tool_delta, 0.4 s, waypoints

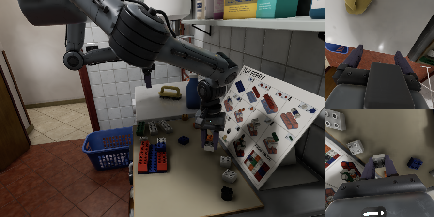R 138 422 616, 0 100 0, -93 0 38, 30. L -109 337 1136, 0 100 0, 17 0 -98, 94. Base. Camera 474, -3 40 91, 100 7 0

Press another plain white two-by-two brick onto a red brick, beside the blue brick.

R564607464499500470470 L500500500 B500500500
